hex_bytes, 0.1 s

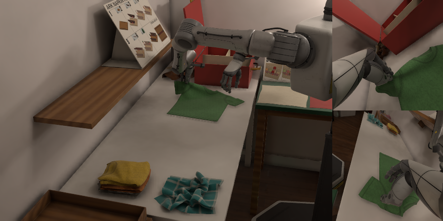R 323 809 1858, 0 100 0, -74 0 -67, 51, tips 13 16 133, 26 85 137, 6 82 136, -11 81 132. L 84 793 1948, -14 98 15, -13 14 -98, 0, tips 17 -43 135, 26 -55 136, 9 -55 136, -11 -51 131. Base. Camera 888, -2 45 89, 100 4 0

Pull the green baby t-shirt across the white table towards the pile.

7E47FC8417E48078167AA800800800800800800800800800800800800800800800800800800FFF800800800800800800800800800800800800800800800
